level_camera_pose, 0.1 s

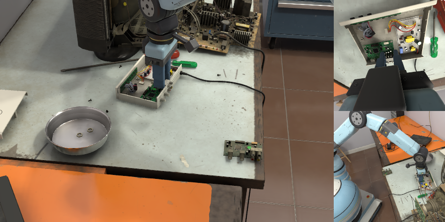R -14 750 1087, 0 100 1, 38 -1 93, 24. Camera 1547, 0 62 79, 100 0 0
R496688522500600501538499593024

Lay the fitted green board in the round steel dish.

R496687522500600501538499593000
